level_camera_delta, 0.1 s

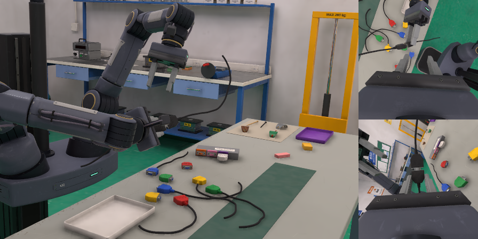R -52 315 1210, 35 18 92, 40 86 -31, 33. L -51 204 1278, -25 90 -37, -96 -17 23, 50. Camera 480, 1 23 97, 100 -4 0

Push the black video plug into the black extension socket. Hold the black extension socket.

R492498491470475498467 L493495499503508482500
